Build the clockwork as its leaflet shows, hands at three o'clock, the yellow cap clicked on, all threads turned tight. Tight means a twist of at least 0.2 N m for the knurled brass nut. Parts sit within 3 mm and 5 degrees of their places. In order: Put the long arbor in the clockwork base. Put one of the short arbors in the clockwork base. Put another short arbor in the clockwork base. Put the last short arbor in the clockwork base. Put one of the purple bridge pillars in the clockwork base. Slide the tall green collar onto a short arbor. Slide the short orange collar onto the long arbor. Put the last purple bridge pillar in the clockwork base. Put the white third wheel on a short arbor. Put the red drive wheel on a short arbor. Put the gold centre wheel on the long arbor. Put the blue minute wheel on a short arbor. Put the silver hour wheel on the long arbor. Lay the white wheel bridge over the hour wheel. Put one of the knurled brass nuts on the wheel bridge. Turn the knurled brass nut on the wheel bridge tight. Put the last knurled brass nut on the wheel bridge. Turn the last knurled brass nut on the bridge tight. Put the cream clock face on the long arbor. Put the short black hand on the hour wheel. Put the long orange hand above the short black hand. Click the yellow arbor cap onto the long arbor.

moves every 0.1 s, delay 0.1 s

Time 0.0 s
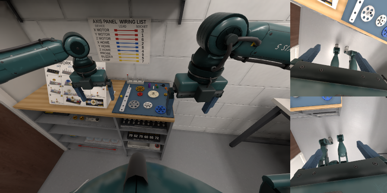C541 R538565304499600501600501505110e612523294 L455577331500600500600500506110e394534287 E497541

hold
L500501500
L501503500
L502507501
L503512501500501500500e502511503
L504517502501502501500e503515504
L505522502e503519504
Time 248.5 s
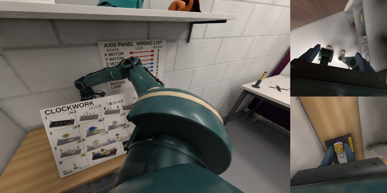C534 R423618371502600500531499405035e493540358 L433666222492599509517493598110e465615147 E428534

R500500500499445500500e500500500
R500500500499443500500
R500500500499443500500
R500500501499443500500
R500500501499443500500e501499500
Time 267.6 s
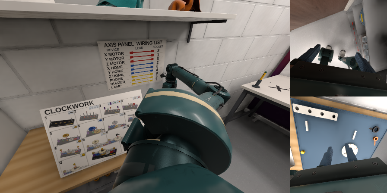C534 R549610406499600502568499573039e575561334 L433666222492599509517493598110e465615147 E428534

R542509504500480500500e505500494
R542508503500481499500e504498496
R543508501500481499500
R543508499500480499500
R543508497500480499500
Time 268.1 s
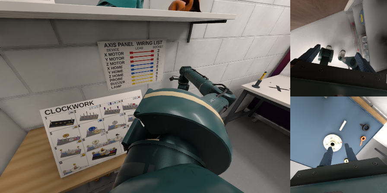C534 R572615407498600501539499592039e577561331 L433666222492599509517493598110e465615147 E428534

R542508495500481500500
R542510491500481500500
R539512487500481499500
R533513484500482499500
R526514484500484499500
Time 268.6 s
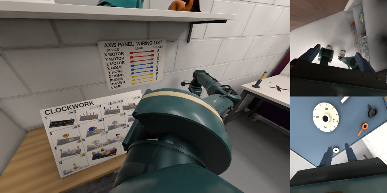C534 R593620402499600501505499600039e579560328 L433666222492599509517493598110e465615147 E428534

R517514488500488500500
R508512493500492500500
R503507497
R500502499
hold
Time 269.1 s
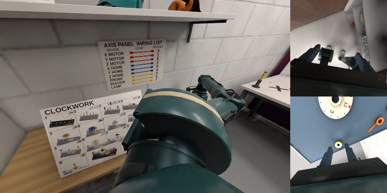C534 R599626398499600501489499599039e581562324 L433666222492599509517493598110e465615147 E428534

hold
R500507500
R500514500
R500518500
R500517501
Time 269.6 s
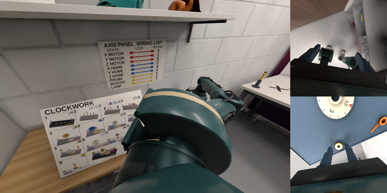C534 R599629397499600501490499599039e581563325 L433666222492599509517493598110e465615147 E428534

R500511500
hold
hold
R500500500499500500461
R500500500
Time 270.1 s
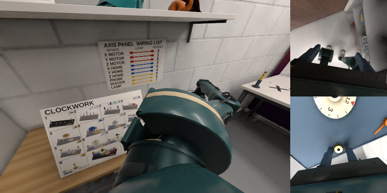C534 R599633398499600501490499599039e580566325 L433666222492599509517493598110e465615147 E428534

hold
hold
hold
hold
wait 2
R500492500
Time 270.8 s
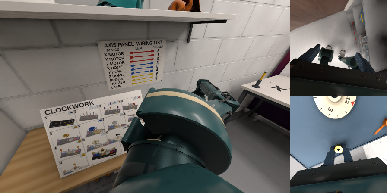C534 R599633398499600500489500599024e579565326 L433666222492599509517493598110e465615147 E428534

R498483500500499500500
R487478499500498500500
R473478497500496500500
R460482497500495500500
R452486496500494500500
